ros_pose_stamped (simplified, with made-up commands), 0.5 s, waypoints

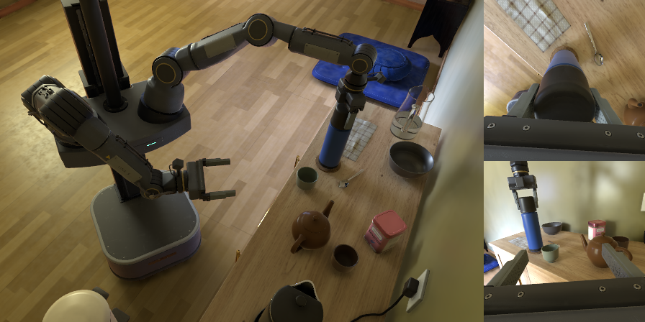R 502 204 181, 32 95 0, 95 -32 0, 110. L 473 637 232, 0 0 -100, 96 -28 0, 72. Camera 1129 -126 1062, -57 34 -75, 46 89 5
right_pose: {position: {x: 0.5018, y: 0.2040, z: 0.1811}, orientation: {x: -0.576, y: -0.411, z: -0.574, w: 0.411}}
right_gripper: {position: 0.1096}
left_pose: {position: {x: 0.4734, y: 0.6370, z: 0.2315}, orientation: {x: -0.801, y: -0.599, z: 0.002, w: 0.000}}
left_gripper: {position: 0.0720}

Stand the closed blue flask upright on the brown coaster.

right_pose: {position: {x: 0.5015, y: 0.2036, z: 0.1814}, orientation: {x: -0.576, y: -0.411, z: -0.574, w: 0.411}}
left_pose: {position: {x: 0.4732, y: 0.6369, z: 0.2279}, orientation: {x: -0.801, y: -0.599, z: 0.002, w: 0.000}}
left_gripper: {position: 0.0621}
